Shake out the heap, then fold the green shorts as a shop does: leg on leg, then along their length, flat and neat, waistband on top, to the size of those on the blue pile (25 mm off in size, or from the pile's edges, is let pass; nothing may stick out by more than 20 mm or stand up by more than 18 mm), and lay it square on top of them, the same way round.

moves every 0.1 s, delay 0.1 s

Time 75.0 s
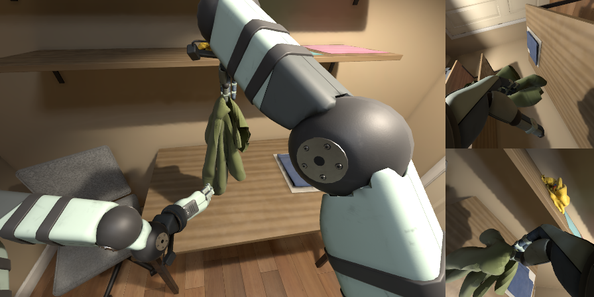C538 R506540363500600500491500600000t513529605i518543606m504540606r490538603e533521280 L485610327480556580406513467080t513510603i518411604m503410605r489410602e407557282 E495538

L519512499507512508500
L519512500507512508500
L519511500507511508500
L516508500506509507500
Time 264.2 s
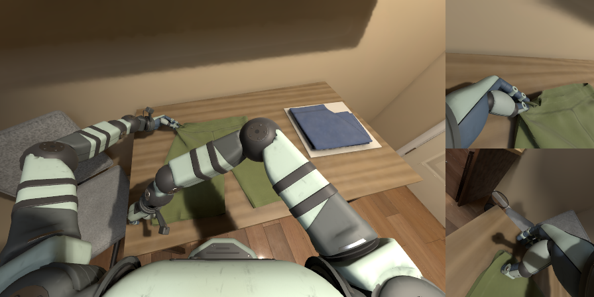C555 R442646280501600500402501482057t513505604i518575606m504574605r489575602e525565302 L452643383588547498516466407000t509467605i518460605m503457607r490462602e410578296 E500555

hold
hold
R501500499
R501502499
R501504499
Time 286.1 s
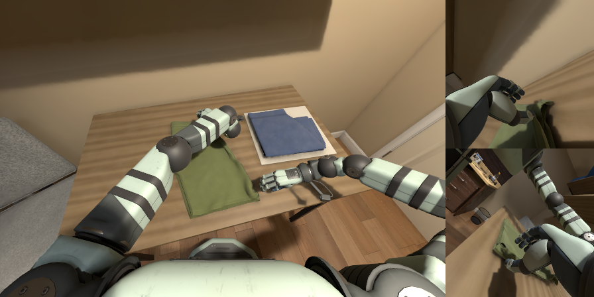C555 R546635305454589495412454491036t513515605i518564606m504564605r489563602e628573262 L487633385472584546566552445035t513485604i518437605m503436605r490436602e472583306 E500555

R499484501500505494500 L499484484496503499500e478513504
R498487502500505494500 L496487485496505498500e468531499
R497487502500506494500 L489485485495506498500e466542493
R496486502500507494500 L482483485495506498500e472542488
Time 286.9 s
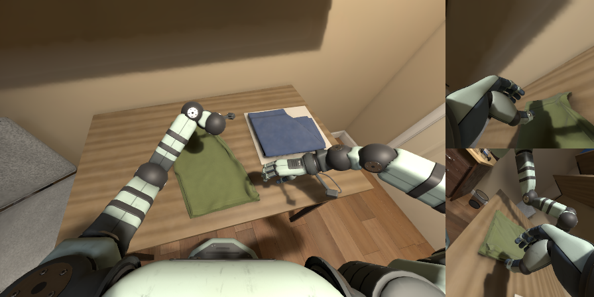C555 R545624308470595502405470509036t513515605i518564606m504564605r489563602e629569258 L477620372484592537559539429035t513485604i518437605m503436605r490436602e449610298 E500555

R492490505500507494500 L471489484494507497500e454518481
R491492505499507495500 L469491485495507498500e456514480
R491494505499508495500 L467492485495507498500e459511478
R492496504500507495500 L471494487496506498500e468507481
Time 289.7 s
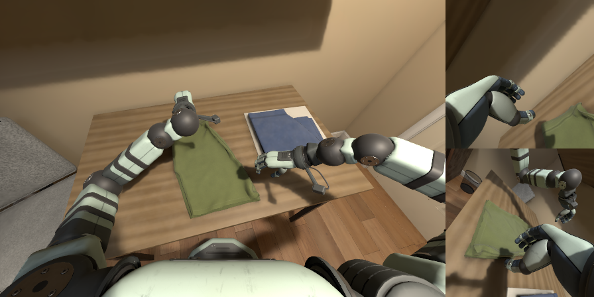C555 R541620312482598504405482524036t513515605i518564606m504564605r489563602e627566264 L480596366492583555517556419035t513485604i518437605m503436605r490436602e422603295 E500555

L537479489512518510500
L536485486511518511500
L532492484510518512500
L526499482508518514500
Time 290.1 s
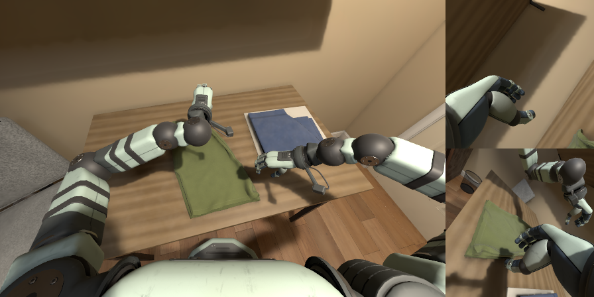C555 R541620312482598504405482524036t513515605i518564606m504564605r489563602e627566264 L496589361496571571485569430035t513485604i518437605m503436605r490436602e419588300 E500555

L519507482505518515500
L510514483502517515500e492459501
L500519485499514514500e492456498
L489523488495511513500e489458495
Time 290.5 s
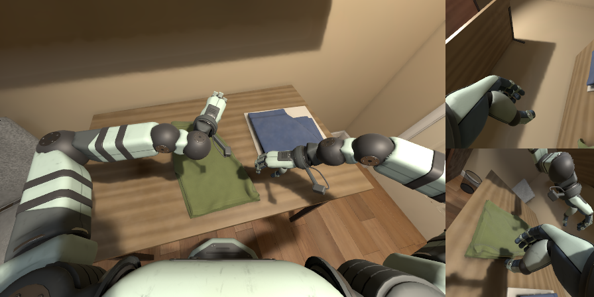C555 R541620312482598504405482524036t513515605i518564606m504564605r489563602e627565264 L501595354498567574453565440035t513484604i518437605m503436605r490436602e416569301 E500555

L481526490492508510500e488461490
L472525493489504507500e489461487
L464524495485500504500e490461484
L458521495483495501500e490464482
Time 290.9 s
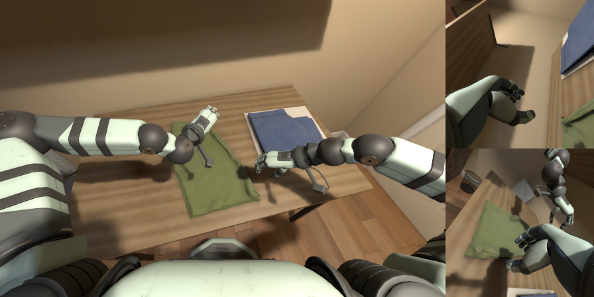C555 R541620312482598504405482524036t513515605i518564606m504564605r489563602e627566264 L489606350495578562442549434035t513484604i518437605m503436605r490436602e411552295 E500555

L453518494483491499500e491466480
L451515492482489498500e491469478
L450512490482486496500e491472476
L451509488484484495500e492476477
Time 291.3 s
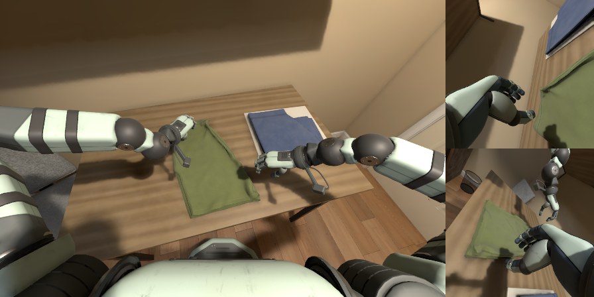C555 R541620312482598504405482524036t513515605i518564606m504564605r489563602e627566264 L468614346490592538456530415035t513484604i518437605m503436605r490436602e406538285 E500555

L453507486485483495500e493479478
L456504485487483494500e493482478
L462503485488483494500e494486480
L466502484489484494500e496488482
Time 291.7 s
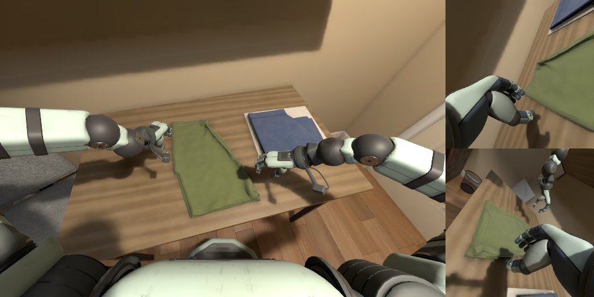C555 R541620312482598504405482524036t513515605i518564606m504564605r489563602e627566265 L449617339492598516482514403035t513484604i518437605m503436605r490436602e403531275 E500555

L470501485491485495500e496490483
L477500486493487495500e497493487
L482501488494489496500e498494490
L486500490496492497500e499496492
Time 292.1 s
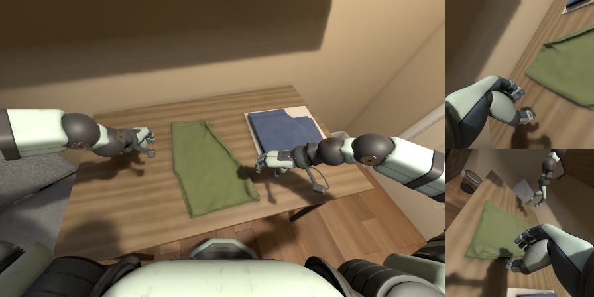C555 R541620312482598505405482524036t513515605i518564606m504564605r489563602e627566265 L438618333498600503504503400035t513484604i518437605m503436605r490436602e401527268 E500555

L490500493497494498500e499497495
L495500496e500498498
hold
L500499499500500500500
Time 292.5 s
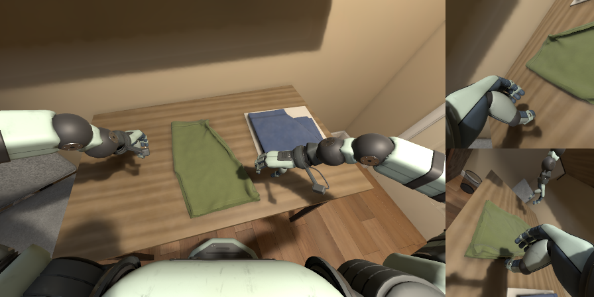C555 R541620312482598504405482524036t513515605i518564606m504564605r489563602e627566265 L436618331500600500509500400035t513484604i518437605m503436605r490436602e400527266 E500555

hold
hold
R493500505500503499500t500499500i500501500m500502500r500502500
R485500511499505498500t500495500i500505500m500505500r500506500
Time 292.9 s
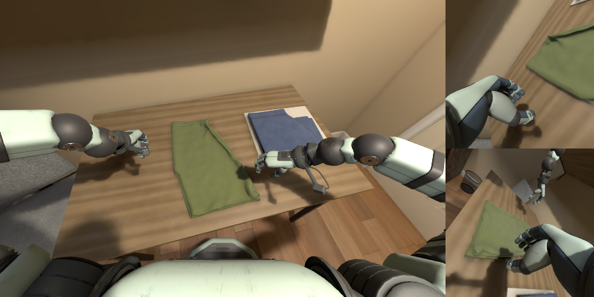C555 R539620313483598505405482526036t513515605i518564606m504564605r489564602e626565266 L436617331500600500509500400035t513484604i518437605m503436605r490436602e400527266 E500555

R478501518499508497500t500492500i500508500m500508500r500509500
R472501523499510496500t500489500i500510500m500510500r500511500
R470502524498511496500t500489500i500511500m500511500r500511500
R470503525498511496500t500488500i500511500m500511500r500510500
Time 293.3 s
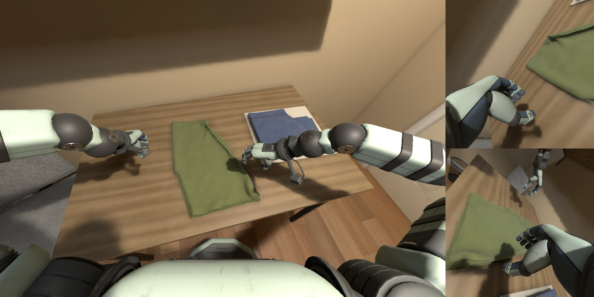C555 R528621322489599504409489540058t512504605i518575606m503575606r489576602e617561282 L436618331500600500509500400035t513484604i518437605m503436605r490436602e400527266 E500555

R471504525498511496500t500489500i500508500m500511500r500511500
R471504525499511496500t500489498i500508499m500511499r500510500
R472504525499511496500i500507498r500508500
R472505525498511496500m500504500e459498528
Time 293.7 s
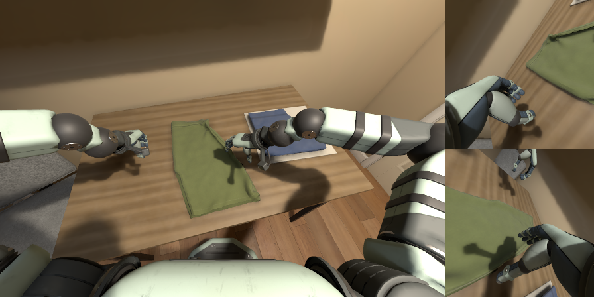C555 R516623334496600502416496555080t512490603i518586605m503588605r489589602e601558296 L436618331500600500509500400035t513484604i518437605m503436605r490436602e400526266 E500555

R473506525499511496500t500499500e460500524
R472506525499510497500i500501500e459501521
R472506526500509499500
R470507528500509500500
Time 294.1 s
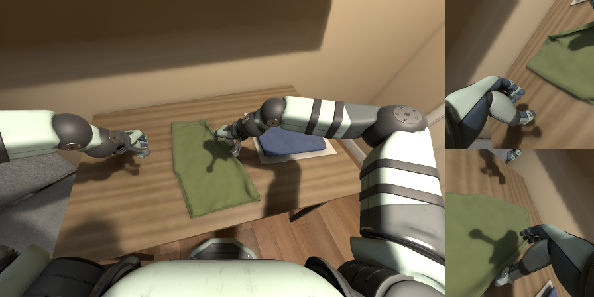C555 R503626346500600500426501567080t512489603i518589604m503590605r489591602e584558305 L436618331500600500509500400035t513484604i518437605m503436605r490436602e401527266 E500555

R469509529501509500500
R469509529501508500500
R470511528501508500500
R473513527501508500500
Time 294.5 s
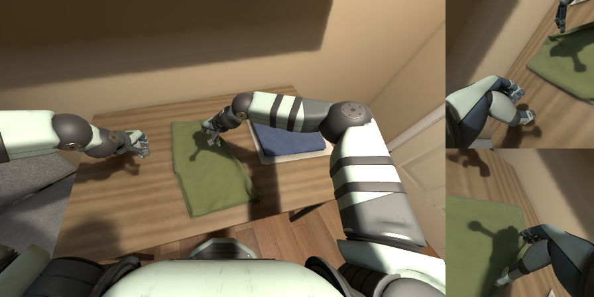C555 R489631359501600499435501576080t512490603i518589604m503590605r489591602e564561310 L436618331500600500509500400035t513484604i518437605m503436605r490436602e401527266 E500555

R478514525501509500500
R482516521501509500500
R490520517501506500500
R496523513501504500500
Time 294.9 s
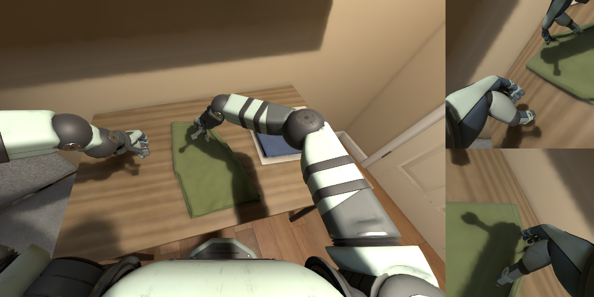C555 R481639369501600500445501583080t512490603i518589604m503590605r489591602e548568310 L436618331500600500509500400035t513484604i518437605m503436605r490436602e401526266 E500555

R501523508
R502520504500501501500
R502512501
hold
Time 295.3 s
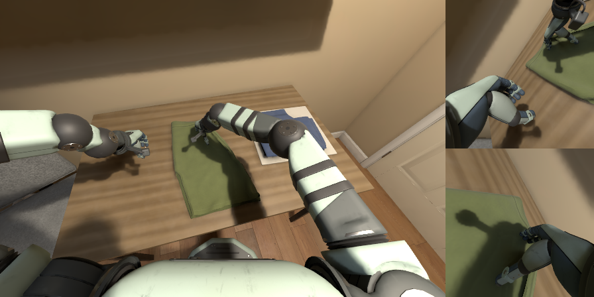C555 R481647371500600499447501585080t512490603i518589604m503590605r489591602e544574309 L436618331500600500509500400035t513484604i518437605m503436605r490436602e401526266 E500555

R501499499501500500500
hold
R502499499
R504499500
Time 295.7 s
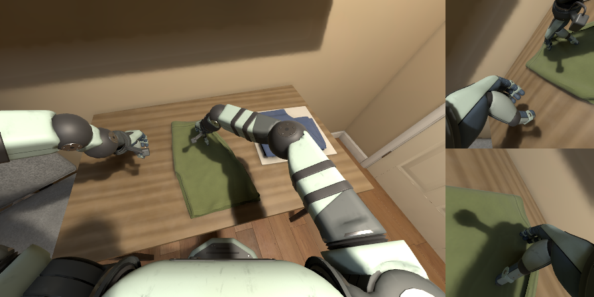C555 R481647372501600500447500585080t512490603i518589604m503590605r489591602e544574309 L436618331500600500509500400035t513484604i518437605m503436605r490436602e401526266 E500555

R507499502
R511499505
R514499506e505506502
R514499506e506505501
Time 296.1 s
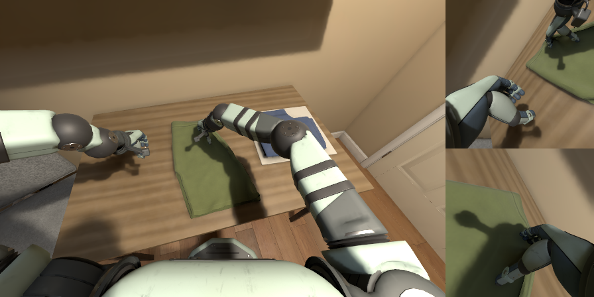C555 R485647374501600500447500585080t512490603i518589604m503590605r489591602e547574309 L436618331500600500509500400035t513484604i518437605m503436605r490436602e401526266 E500555

R514499506
R514499507
R515499507
R515499507
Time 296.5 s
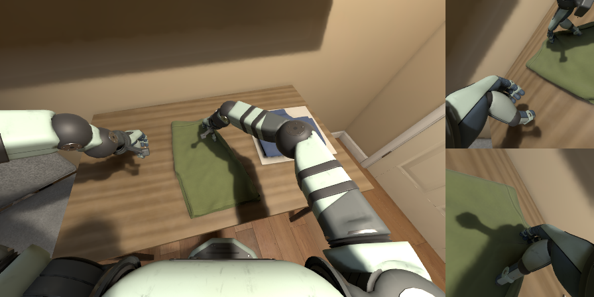C555 R490647377501600500447500585080t512490603i518589604m503590605r489591602e550574310 L436618331500600500509500400035t513484604i518437605m503436605r490436602e401526266 E500555

R514499507
R514499506
R514499506
R515499506
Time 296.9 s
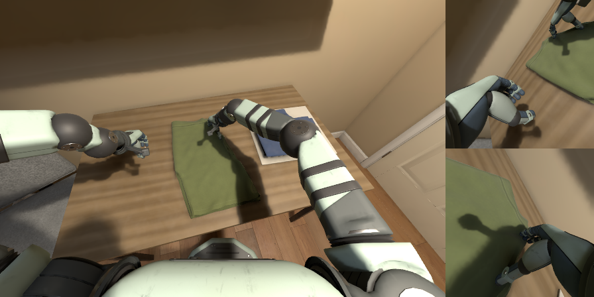C555 R496647381500600500447500585080t513489603i518589604m503590605r489591602e552574310 L436618331500600500509500400035t513484604i518437605m503436605r490436602e401526266 E500555

R515500506
R514499507
R514499507
R514499506
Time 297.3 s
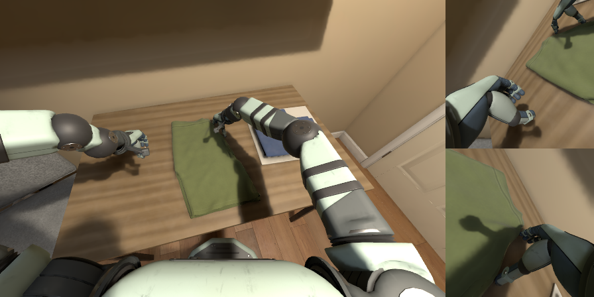C555 R502647385500600500447500585080t513489603i518589604m503590605r489591602e553575310 L436618331500600500509500400035t513484604i518437605m503436605r490436602e401526266 E500555

R514499506
R514499506
R514500506
R511500504
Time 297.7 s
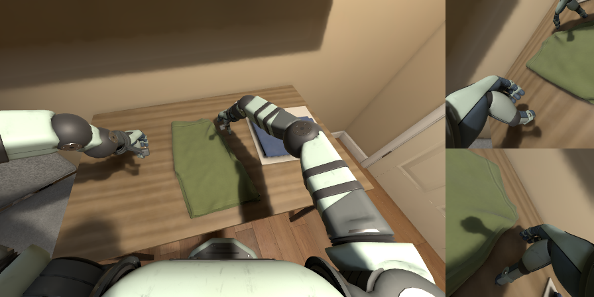C555 R508647388500600500447500585080t513489603i518589604m503590605r489591602e554575310 L436618331500600500509500400035t513484604i518437605m503436605r490436602e401526266 E500555

R508499502
R505498501
hold
R501499498
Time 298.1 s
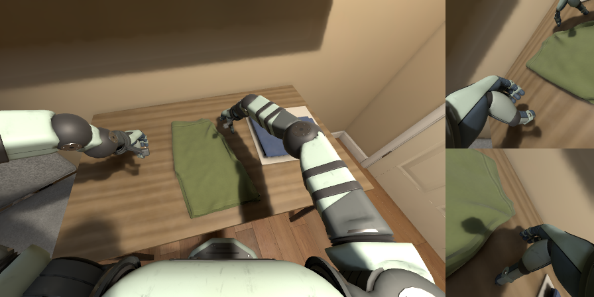C555 R510647389500600500447500585080t513489603i518589604m503590605r489591602e554576310 L436618331500600500509500400035t513484604i518437605m503436605r490436602e401526266 E500555

hold
R501498497t500502501i500495501m500498500r500498500
R502493493500501500500t500505501i500491501m500495500r500494500
R502488489t500508501i500489501m500492500r500491500
R502482482500501500500t500510501i500490500m500490500r500490500
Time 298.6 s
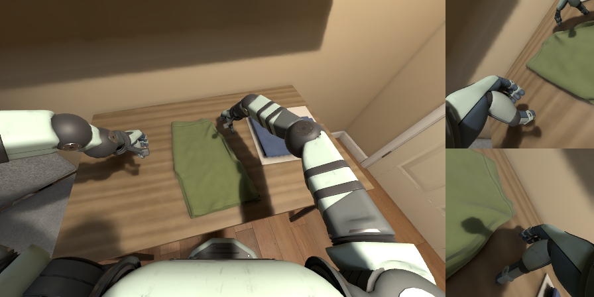C555 R510645388501600500447500585079t513492604i518582605m504586605r489586602e558573310 L436618331500600500509500400035t513484604i518437605m503436605r490436602e401526266 E500555

R501480477500502500500t500510501i500495500m500489500r500490500e527486500
R500485474500503501500i500495500m500494500r500495500
R497494473499503501500t500504499m500495500r500495500
R493498471500503500500t500503498m500496500
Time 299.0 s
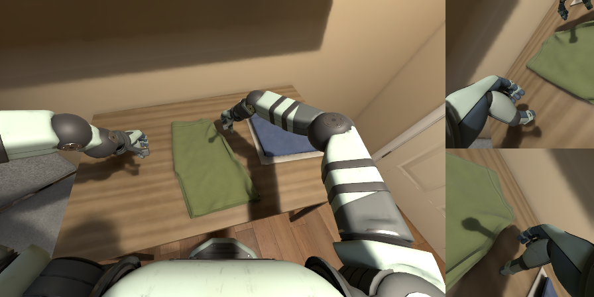C555 R510639378500600500450500587058t513504606i518573605m504575605r489576602e569568310 L436618331500600500509500400035t513484604i518437605m503436605r490436602e400527266 E500555

R489500469500503500500t500501500i500495500m500496500r500497500
R485500468500502500500t500497500i500499500m500499500
R484500468500503500500t500500499i500501500
R485501471499503500500t500507500i500498500m500498500
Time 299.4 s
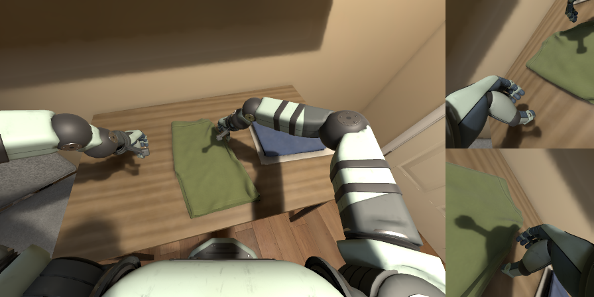C555 R504639365500600500454500589054t513504605i518570605m504572605r489573602e571566309 L436618331500600500509500400035t513484604i518437605m503436605r490436602e400527266 E500555

R486503475499502500500t501518499i500491499m500495499e493505502
R489508480500502500500t500499500i500501500m500501500
R493514485t500496500m500502500r500499500
R497518490t499492500r501500500
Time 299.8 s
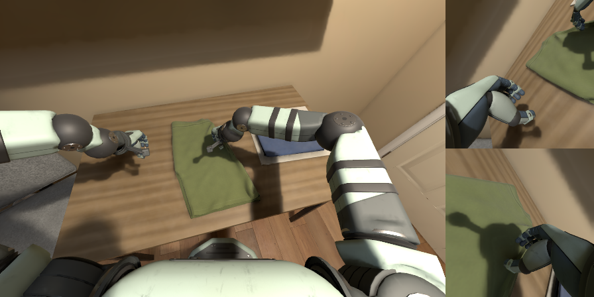C555 R499643355500600500458500591044t513512605i518568605m504570605r489573602e569569310 L436618331500600500509500400035t513484604i518437605m503436605r490436602e401527266 E500555

R499516494r501500500
R500510496i500501500r500501500
Rr499500500
hold
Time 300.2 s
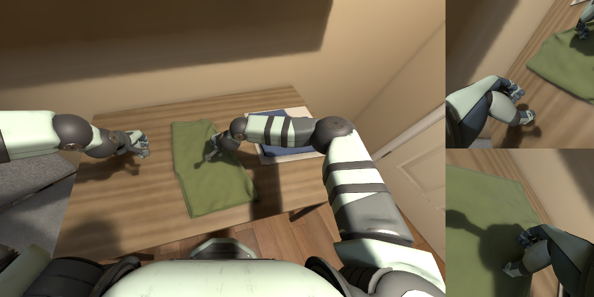C555 R498648353500600500458500591052t512507605i518572605m504572605r490573602e568571310 L436618331500600500509500400035t513484604i518437605m503436605r490436602e401527266 E500555

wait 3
R502499500
R503499500
hold
hold
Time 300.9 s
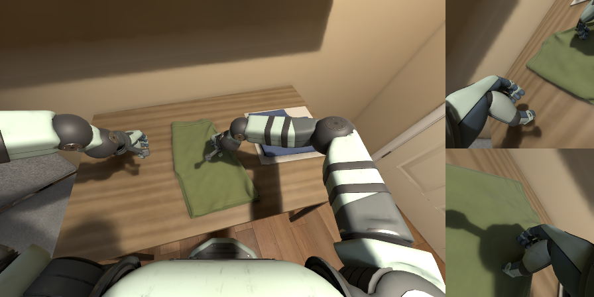C555 R498648353500600500457500591052t512507605i518572605m504572605r489573602e569571310 L436618331500600500509500400035t513484604i518437605m503436605r490436602e401527266 E500555

hold
R504500501
R507500502
R511500504
R514500506
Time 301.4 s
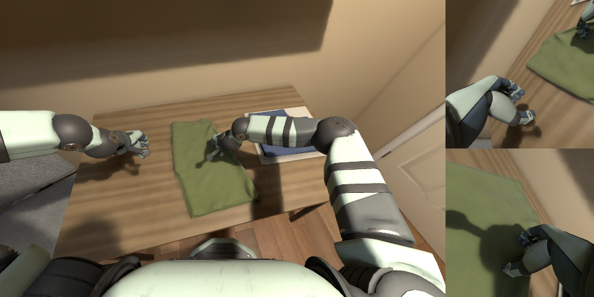C555 R500648354500600500457500590052t512507605i518572605m504572605r489573602e571571310 L436618331500600500509500400035t513484604i518437605m503436605r490436602e401527266 E500555

R516500507
R516500507
R515500507
R515500506
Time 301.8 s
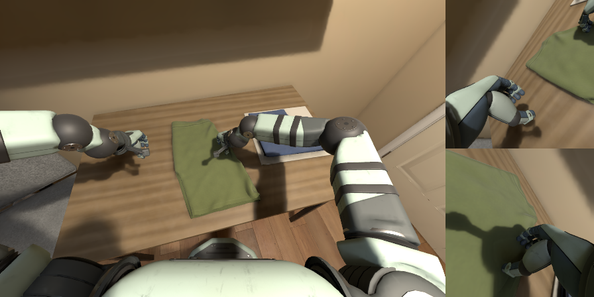C555 R506649358500600500457500590052t512507605i518572605m504572605r489573602e575571309 L436618331500600500509500400035t513484604i518437605m503436605r490436602e400527266 E500555

R515500506e510503498
R516500506e511504498
R516500506
R515499506
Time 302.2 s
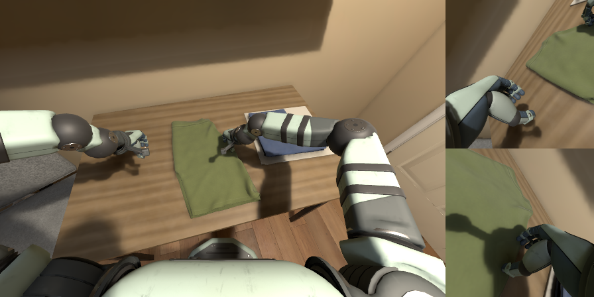C555 R513648361500600500457500590052t512507605i518572605m504572605r489573602e580571308 L436618331500600500509500400035t513484604i518437605m503436605r490436602e400526266 E500555

R515499506
R516499505
R515499505
R515500505
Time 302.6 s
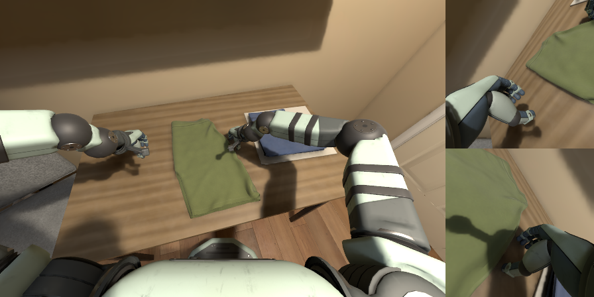C555 R519648364500600500457500590052t512507605i518572605m504572605r489573602e584570306 L436618331500600500509500400035t513484604i518437605m503436605r490436602e400526266 E500555

R512500504
R509499502
R505499501
hold
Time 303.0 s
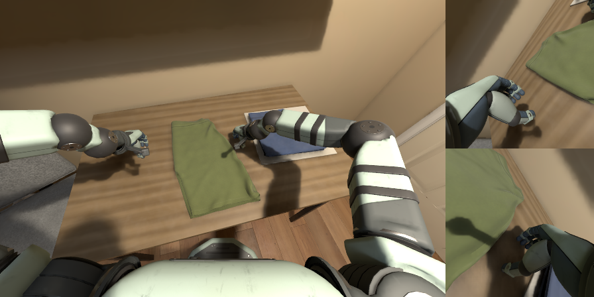C555 R524648366500600500457500591052t512507605i518572605m504572605r489573602e586570305 L436618331500600500509500400035t513484604i518437605m503436605r490436602e400526266 E500555

hold
hold
hold
R501491497500501500500t500498500i500502500m500502500r500502500 L506501499500499500500t500502500i500498500m500499500r500499500
R501483494500503500500t500495500i500506500m500506500r500505500 L512503498500498500500t500505500i500495500m500495500r500495500
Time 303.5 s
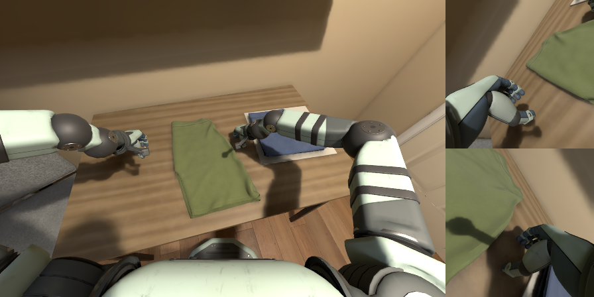C555 R524647365500600500458500591053t512506605i518572605m504572605r489573602e586569305 L437618331500600500510500400036t513485604i518437605m503436605r490436602e402526267 E500555

R500476491500505500500t500495500i500505500 L519505497500498500500t500509500i500491500m500492500r500492500
R499473488500505500500e503487498 L524507497500497500500t500511500i500490500m500490500r500490500
R499476484500505500500m500501500e504491498 L526509497500497500500t500510500i500491500m500491500r500491500
R498483482500506500500e502492498 L527510498500498499500
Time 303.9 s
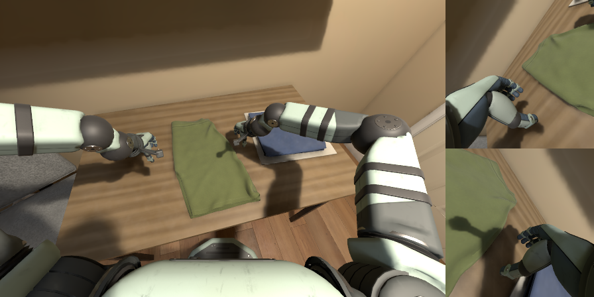C555 R524637361500600500465500594063t512502605i518577606m504577605r489577602e588564304 L446621330500600500514500401057t513496605i518426606m503426605r490425603e412523276 E500555

R495486478500506500500 L527512498500498499500
R492489474500506500500 L526513498500498500500
R489492470500506500500 L526514499
R488494468500506500500 L526514499500499500500
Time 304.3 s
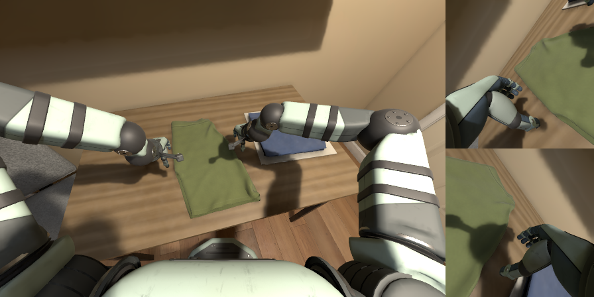C555 R520632350500600500474500597063t512502605i518577606m504577605r489577602e586560304 L457627330500600500516500401063t513499604i518423606m503423605r490423603e426523287 E500555

R490495473500504500500 L521512499
R492497479500503500500 L515509499501499500500
R495499488 L508505499
hold
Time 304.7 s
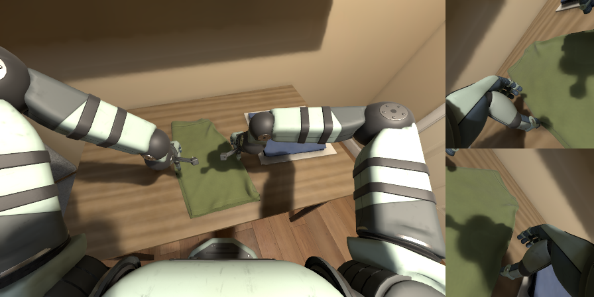C555 R517631341500600500479500598063t512502605i518577606m504577605r489577602e582557306 L464631330500600500518500402063t513499604i518423606m503423605r490423603e436525293 E500555

hold
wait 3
R499500498 L500499499
hold
hold
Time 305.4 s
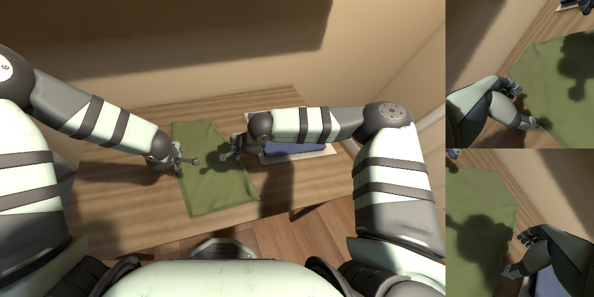C555 R517632341500600500479500598063t512502605i518577606m504577605r489577602e582557306 L464631330500600500518500402063t513499604i518423606m503423605r490423603e436525293 E500555

hold
R501499499 L501499499
R502499499500501500500 L502499500500501500500 B500499503
R505499499500502500500 L504499502 B500498508
R507499498500502500500 L506500503500502500500 B499497512
R509499498500503500500 L508500504500503500500 B499496514
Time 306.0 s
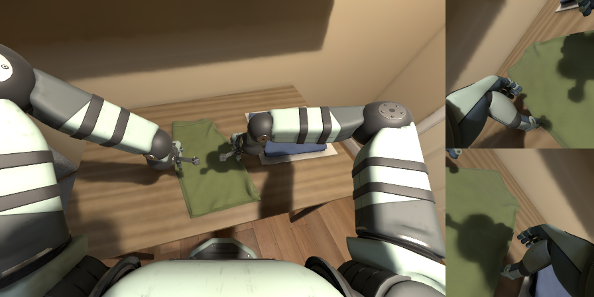C555 R518631341500600500480500598063t512502605i518577606m504577605r489577602e583557306 L465631331500600500516500401063t513499604i518423606m503423605r490423603e437525293 E500555

R510499498500504500500 L509499504500504500500 B499495516
R512499498500504500500e507504498 L511499505500504500500 B499495519
R512500498500504500500 L512499505500504500500 B499495521
R512500497500504500500 L512499505500504500500 B499495521
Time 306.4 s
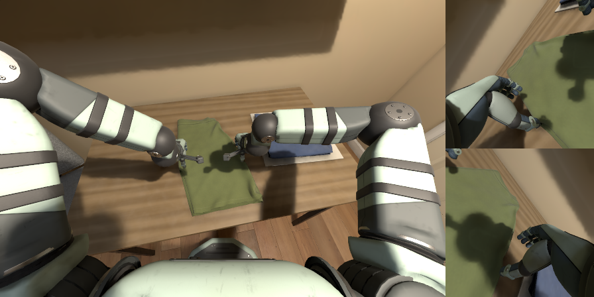C555 R523631340500600500486500599063t512502605i518577606m504577605r489577602e585558305 L469631333500600500511500401063t513499604i518423606m503423605r490423603e438526293 E500555

R512499497500504499500 L511500505500504500500 B499494521
R511499497500504500500 L511500505500504500500 B499494520
R511500497500504500500 L510499504500504500500 B499495519
R510500497500503500500 L509499503500503500500 B499496516
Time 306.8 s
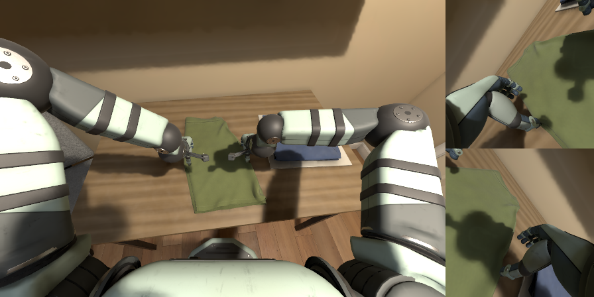C555 R528631339500600500492500600063t512502605i518577606m504577605r489577602e588557304 L474631336500600500505500400063t513499604i518423606m503423605r490423603e440527295 E500555

R507499497500503500500 L507499502500503499500 B499496513
R505499498 L505499501 B500497510
R503499498500501500500 L503499501501501500500 B500499507
hold
